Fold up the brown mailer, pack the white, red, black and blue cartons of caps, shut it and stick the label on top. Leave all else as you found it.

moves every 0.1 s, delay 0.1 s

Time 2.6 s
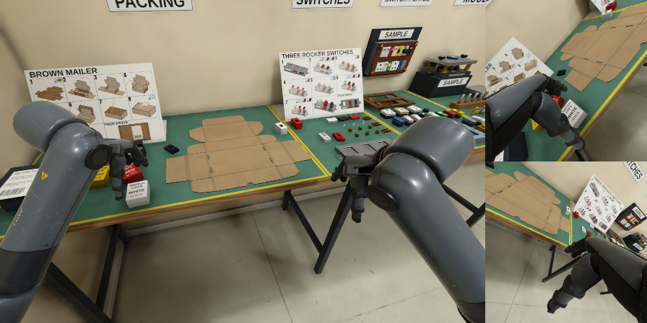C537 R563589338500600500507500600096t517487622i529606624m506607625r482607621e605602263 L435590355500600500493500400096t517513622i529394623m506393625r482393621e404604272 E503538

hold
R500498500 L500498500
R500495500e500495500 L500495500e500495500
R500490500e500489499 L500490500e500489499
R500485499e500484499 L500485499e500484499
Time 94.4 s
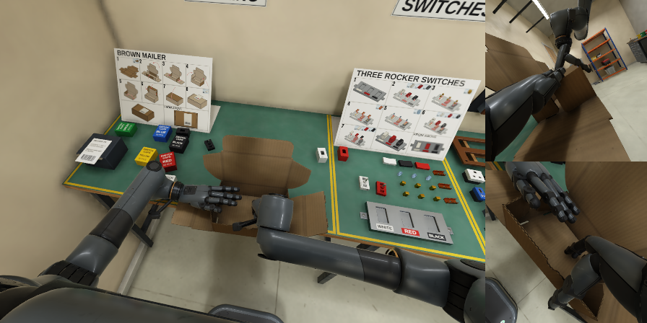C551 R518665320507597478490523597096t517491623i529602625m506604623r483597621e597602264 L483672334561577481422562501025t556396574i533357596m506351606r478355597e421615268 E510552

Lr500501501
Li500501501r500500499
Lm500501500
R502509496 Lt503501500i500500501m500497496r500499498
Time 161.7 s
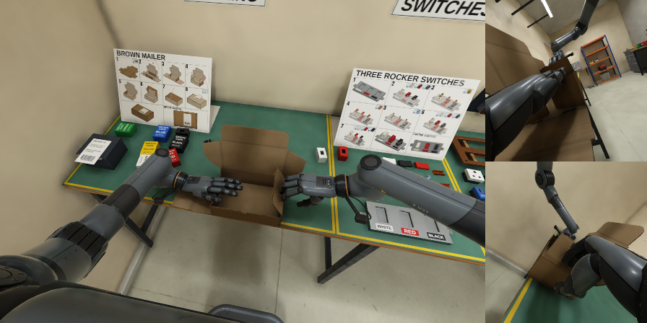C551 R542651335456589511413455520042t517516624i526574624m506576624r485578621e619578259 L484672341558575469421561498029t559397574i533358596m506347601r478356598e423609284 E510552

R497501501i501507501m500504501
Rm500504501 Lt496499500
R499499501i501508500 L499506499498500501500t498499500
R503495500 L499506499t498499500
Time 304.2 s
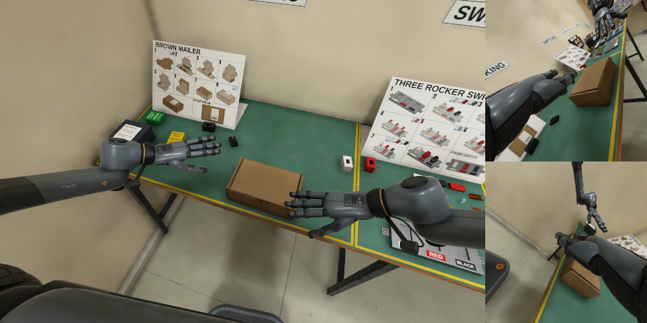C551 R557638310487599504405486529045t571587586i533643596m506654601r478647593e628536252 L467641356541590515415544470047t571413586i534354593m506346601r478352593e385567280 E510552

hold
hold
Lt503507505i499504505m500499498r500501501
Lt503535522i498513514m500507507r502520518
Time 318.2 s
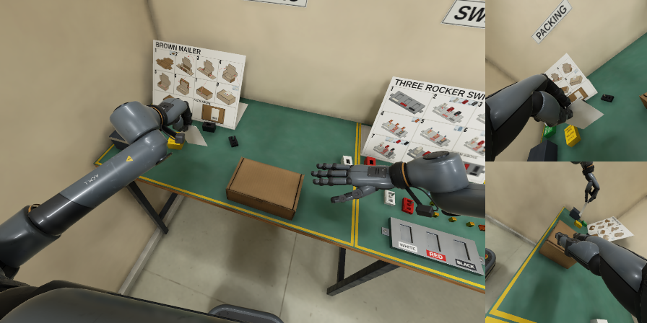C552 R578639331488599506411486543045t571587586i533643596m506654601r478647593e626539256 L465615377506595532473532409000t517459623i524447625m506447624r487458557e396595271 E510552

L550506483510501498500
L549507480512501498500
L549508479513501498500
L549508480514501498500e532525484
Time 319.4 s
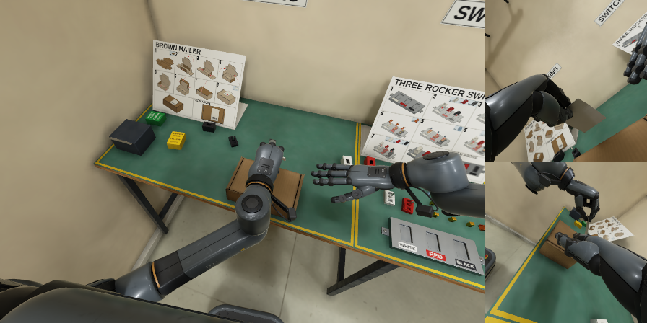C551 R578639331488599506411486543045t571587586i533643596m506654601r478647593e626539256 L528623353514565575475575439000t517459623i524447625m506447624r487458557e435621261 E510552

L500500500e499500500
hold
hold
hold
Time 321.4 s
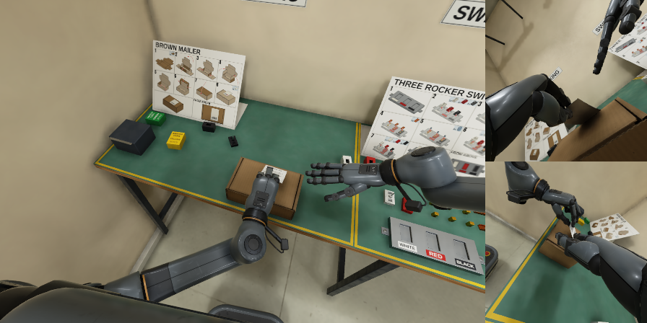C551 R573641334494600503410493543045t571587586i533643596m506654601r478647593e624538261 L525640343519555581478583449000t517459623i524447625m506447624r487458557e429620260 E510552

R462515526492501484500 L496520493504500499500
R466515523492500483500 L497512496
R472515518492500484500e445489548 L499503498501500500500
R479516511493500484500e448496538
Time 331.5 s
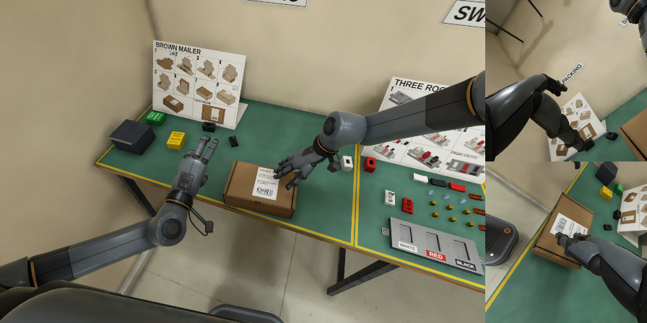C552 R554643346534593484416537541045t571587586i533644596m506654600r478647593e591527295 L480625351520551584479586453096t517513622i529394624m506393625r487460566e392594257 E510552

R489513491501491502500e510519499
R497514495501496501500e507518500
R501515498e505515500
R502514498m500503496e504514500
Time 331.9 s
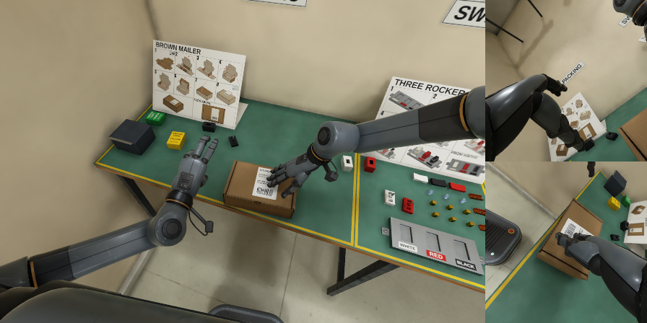C551 R550648343532594489411534532046t571587586i533644596m506656598r478647593e594533294 L480625351520551584479586453096t517513622i529394624m506393625r487460566e391594257 E510552

R501508498e502508500
R498501499
R495492497m500497504 L499501502
R493487492498499498500m500497504e499490499
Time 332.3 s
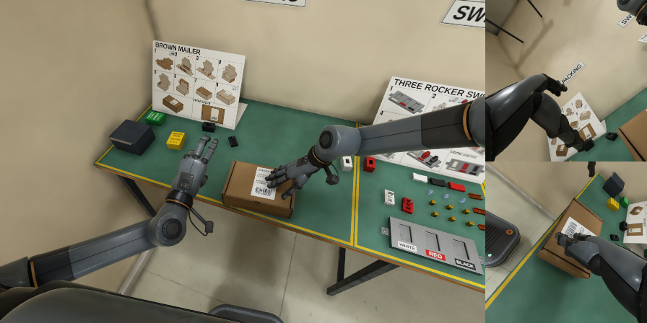C552 R550649343531595490411532532048t571587586i533644596m506659594r478647593e597536293 L480625351520551584479586453096t517513622i529394624m506393625r487460566e391594257 E510552

R494490486m500497503e502492497
R497499482m500500501e501494498
R500508487
R503513495
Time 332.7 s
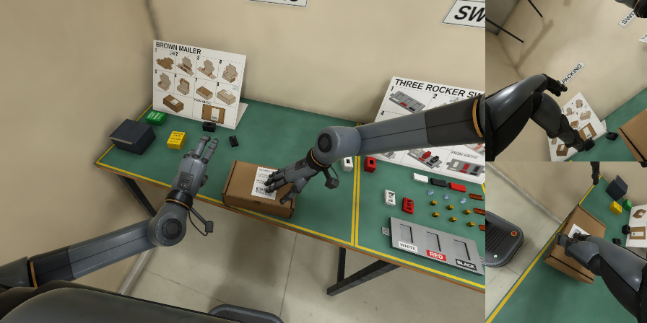C551 R548647337532594489411534531046t571587586i533644596m506656597r478647593e598533292 L480625351520551584479586453096t517513622i529394624m506393625r487460566e391594258 E510552

R503513499 L500501501
R502510499
R500502500
R497493500m500496505
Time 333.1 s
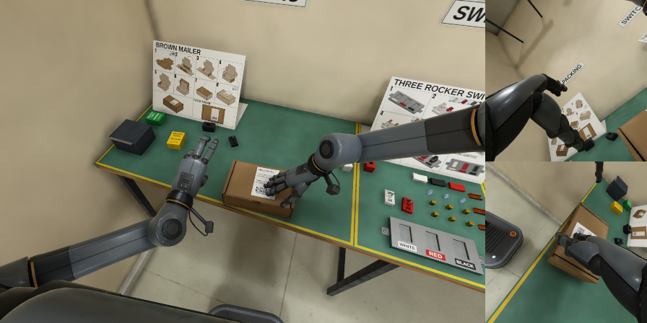C551 R549650337530595490410531532048t571587586i533644596m506659593r478647593e599535292 L480625351520551584479586453096t517513622i529394624m506393625r487460566e391595258 E510552

R494489495m500496505e495487501
R493489488m500497504e500490498
R496496485m500501500e501494498
R499504486e500500500
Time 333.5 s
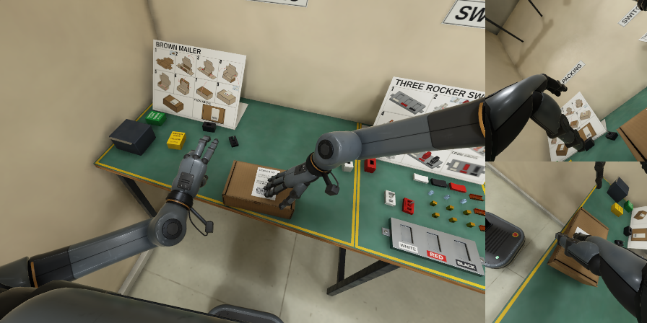C552 R547646333532594489411534531046t571587586i533644596m506655599r478647593e600532291 L480625351520551584479586453096t517513622i529394624m506393625r487460566e392594257 E510552

R502511492m500501499
R502514497
R502512499m500501499
R502509499
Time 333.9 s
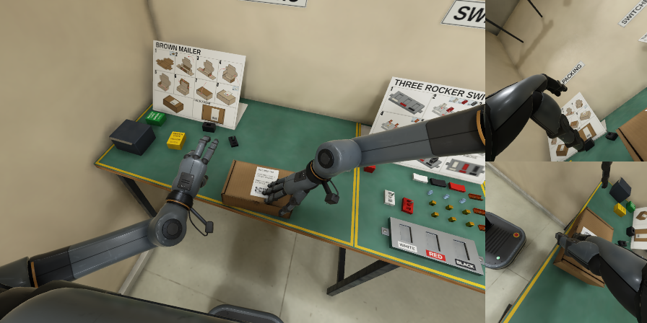C551 R547650330531595489411532531048t571587586i533644596m506659594r478647593e600534291 L480625351520551584479586453096t517513622i529394624m506393625r487460566e392595257 E510552

Rm500497504
R501506500m500496505
hold
hold
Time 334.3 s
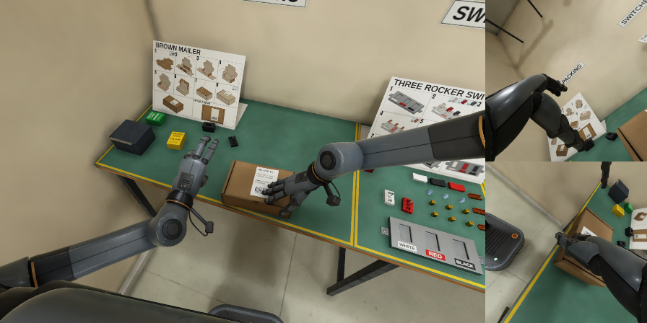C551 R547651330529595491410530532048t571587586i533644596m506659594r478648593e602535290 L480625351520551584479586453096t517513622i529394624m506393625r487460566e392595258 E510552

hold
Rm500497504
R501504499
R502496499498500497500m500496504
R504486499499500499500m500496504
R514482497500500504500m500498501
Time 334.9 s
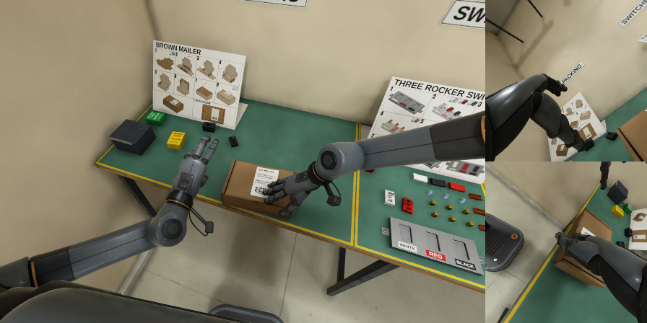C551 R547650330528595491410530532046t571587586i533644596m506656597r478648593e602535289 L480625351520551584479586453096t517513622i529394624m506393625r487460566e392595257 E510552

R526482494503500510500
R539485489504501514500m500504495
R548487487505501515500
R553489487505500515500m500504495
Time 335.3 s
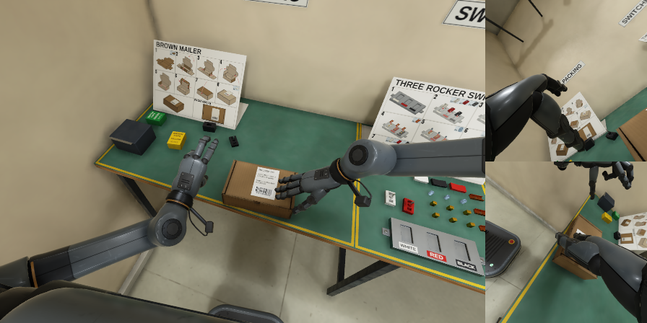C552 R557642327516599494407517533045t571587586i533644596m506653602r478648593e617536274 L480625351520551584479586453096t517513622i529394624m506393625r487460566e392594257 E510552

R555490487505500514500
R556490488505501514500
R554490489505501513500
R536494492504500508500
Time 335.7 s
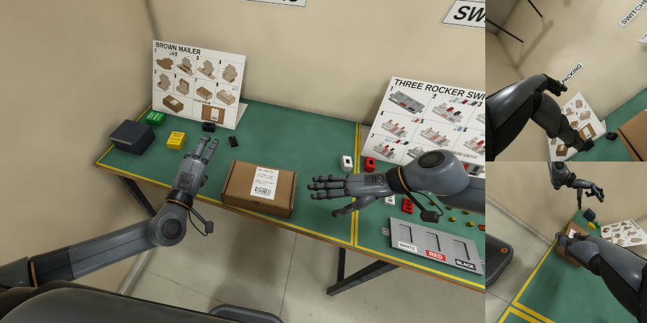C552 R582637321492600502406491533047t571587586i533644596m506657597r478648593e630542244 L480625351520551584479586453096t517513622i529394624m506393625r487460566e392594257 E510552

R515498497502500503500
hold
hold
hold
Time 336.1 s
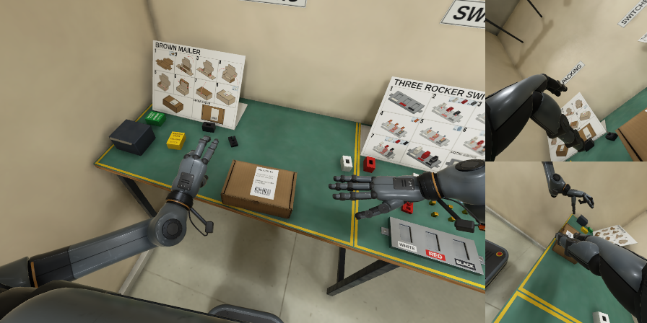C552 R588636319487599505407486533047t571587586i533644596m506657597r478648593e630542242 L480625351520551584479586453096t517513622i529394624m506393625r487460566e392595257 E510552

hold
hold
hold
hold
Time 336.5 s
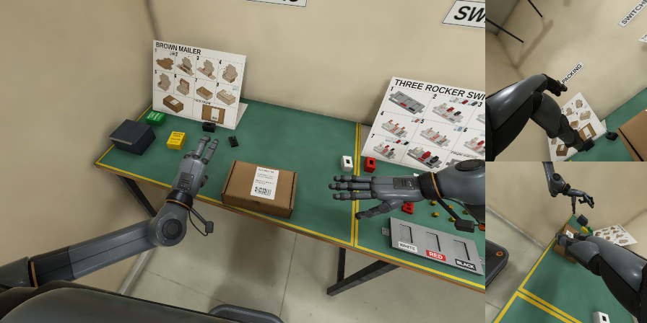C551 R588636320487599505407486533047t571587586i533644596m506657597r478648593e630542242 L480625351520551584479586453096t517513622i529394624m506393625r487460566e391595257 E510552

hold
hold
hold
hold
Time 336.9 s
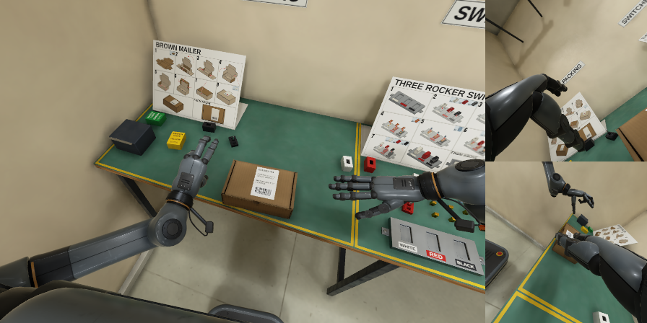C552 R588636319487599505407486533047t571587586i533644596m506657597r478648593e630542242 L480625351520551584479586453096t517513622i529394624m506393625r487460566e392595257 E510552

hold
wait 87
L498501502499500500500t500497501i500501500m500501500
L488504516494498503500t500490502i499506501m500506500
L478508531488495507500t500490502m500511500
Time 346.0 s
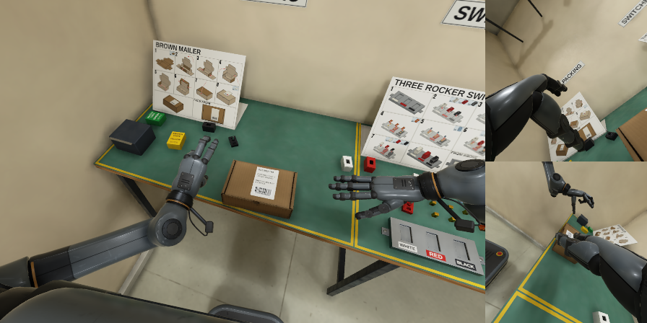C552 R588636320487599505407486533047t571587586i533644596m506657597r478648593e630542242 L479625351520551584479586452096t517513622i529395624m506393625r487460566e391594257 E510552

L474510537485494508500i500503500m500505500e498495512
L473510538484494508500i500499499m500505500e498493517
L473510538484494509500i500498498e499492522
L473510538485494509500e500489526
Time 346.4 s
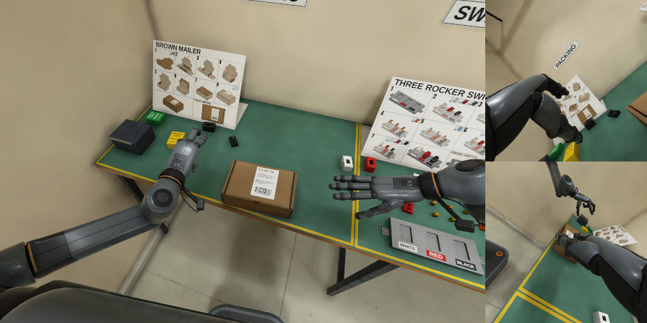C552 R588636319487599505407486533047t571587586i533644596m506657597r478648593e630542242 L469630366507569572475572435083t517503624i528406627m506401625r487460566e391592262 E510552

L473510538485493509500e501486531
L473510538484493509500i500497499
L473511538484494509500t500495501i500500501m500503500r500500499
L473510538484494509500t500500499i500502500m500501500r500500501
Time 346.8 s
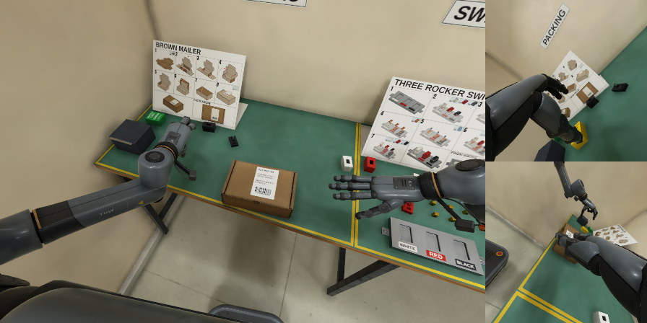C551 R588636320487599505407486533047t571587586i533644596m506657597r478648593e630542242 L457635382491583555473551418083t517503624i528402625m506404625r487460566e392587275 E510552

L474510538485493508500t500498500i500503500m500501500r500501500
L474511538485493508500t500495501i500504500m500503500r500500498
L474512538484494508500t500502500i500500499m500499500r500499500
L474512538484494509500i500499500r500500501
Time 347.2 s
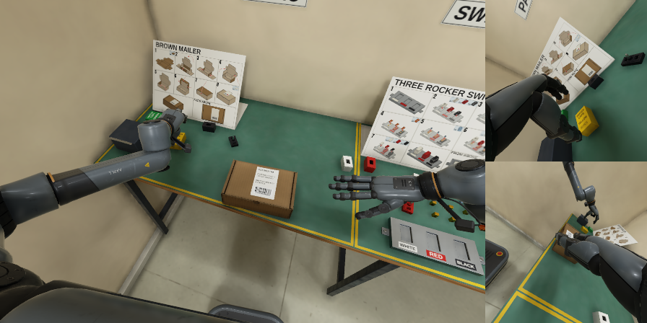C552 R588636319487599505407486533047t571587586i533644596m506657597r478648593e630542242 L445640398475591533476528407078t517500624i528405625m506406625r487460566e397581290 E510552

L474512538484494509500t500504499
L476511535486494508500
L486506522492496505500
L496502507
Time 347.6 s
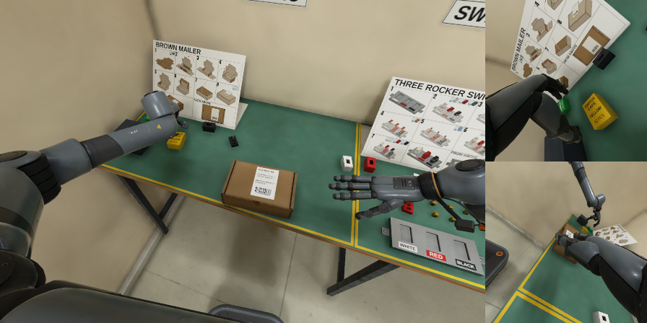C552 R588636319487599505407486533047t571587586i533644596m506657597r478648593e630542242 L433645414461592509482503402082t517502624i528404625m506404625r487460567e411578306 E510552

L499501499500500500500
L499500498
hold
L501502500
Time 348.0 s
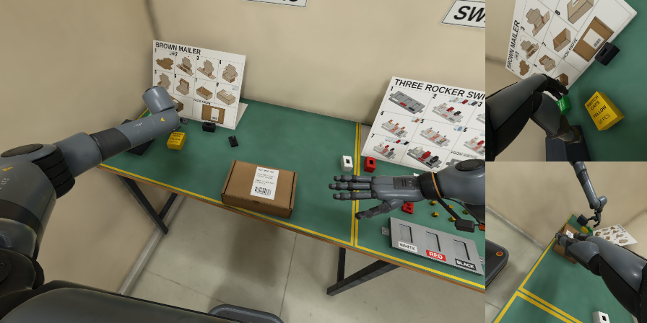C551 R588636320487599505407486533047t571587586i533644596m506657597r478648593e630542243 L432646416460591507483500401082t517502624i528404625m506404625r487460567e414578308 E510552

L505512497
L509522494e506507500
L510526493
L507525495
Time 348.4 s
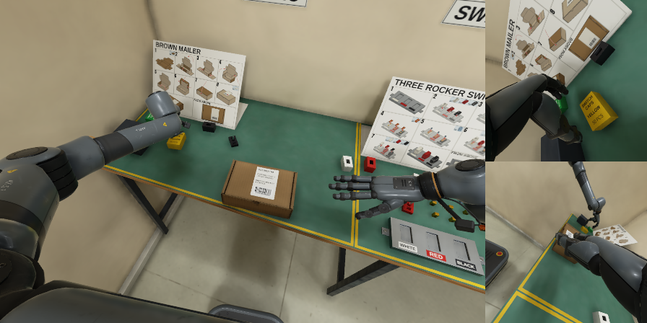C552 R588636319487599505407486533047t571587586i533644596m506657597r478648593e630542242 L434651414460591507483500401082t517502624i528404625m506404625r487460567e415580307 E510552

L506525496
L503523498
L502522499
L500520499
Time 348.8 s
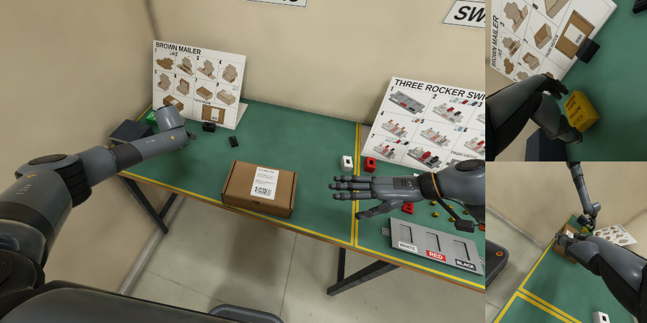C552 R588636319487599505407486533047t571587586i533644596m506657597r478648593e630542242 L437662413460591507483500401082t517502624i528404625m506404625r487460567e420585307 E510552

L500512499
hold
L500500500
hold
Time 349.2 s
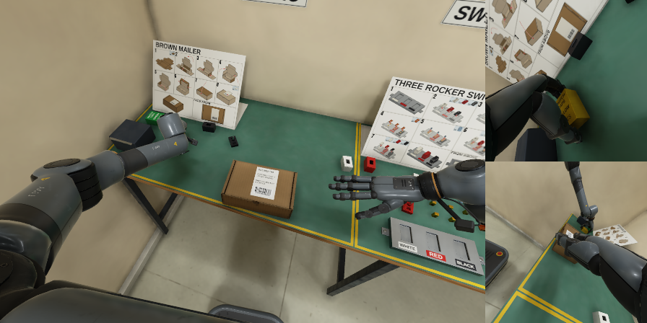C552 R588636320487599505407486533047t571587586i533644596m506657597r478648593e630542242 L437667413460591507483500401082t517502624i528404625m506404625r487460567e423588307 E510552

Lt500497500i500502500m500503500
Lt500495500i500504500m500505500
Lt500495500
Lt500495500i500504500m500505500
Lt500495500i500504500m500505500
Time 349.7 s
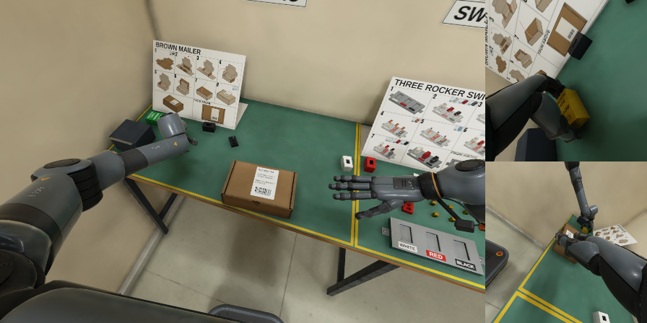C552 R588636319487599505407486533047t571587586i533644596m506657597r478648593e630542242 L437667413460591507483500401071t517497624i528408625m506410625r487460567e423588307 E510552

Lt500495500i500504500m500505500
Lt500501500i500504500m500500499
Lt500501500i500504500m500499500
Lt500497500i500499500m500501500
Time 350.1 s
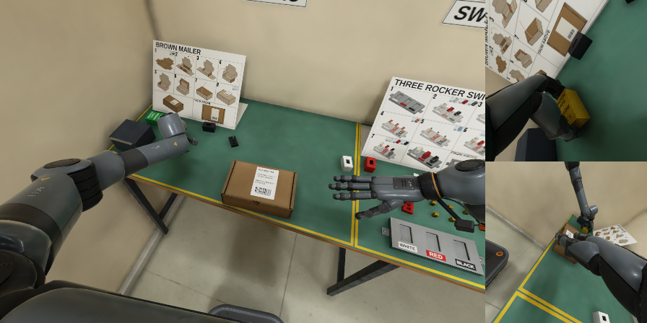C552 R588636319487599505407486533047t571587586i533644596m506657597r478648593e630542242 L437667413460591507483500401068t517496624i527412625m506411624r487460567e423588307 E510552

Lt500491500i500501500m500504500r500499498
Lt501487500i500503500m500506499r500500497
Li500505500r500500497
Lt500489500i500506500m500507499r500500497
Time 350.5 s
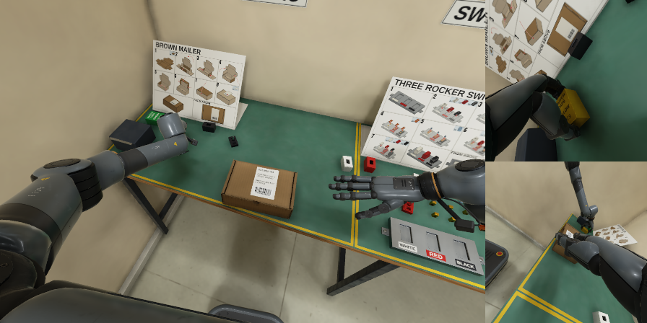C552 R588636319487599505407486533047t571587586i533644596m506657597r478648593e630542242 L437667413460591507483500401066t517494624i527412625m506412624r487460565e423588307 E510552

Lr500500497
Lr500500497
Lt501489500m500506500r500500497
hold
Lr500499497
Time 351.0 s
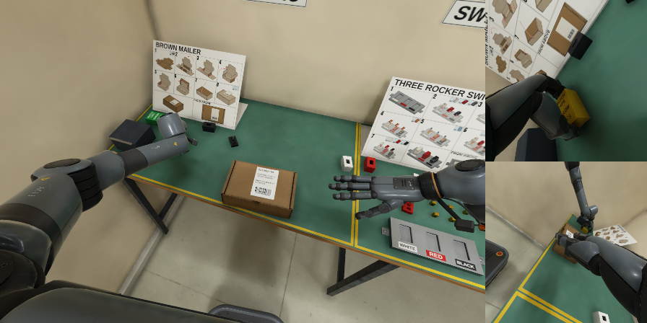C552 R588636319487599505407486533047t571587586i533644596m506657597r478648593e630542242 L437667413460591507483500401065t516494624i527412625m506412624r487460560e423588307 E510552

hold
hold
L501499500r500499499
hold
hold
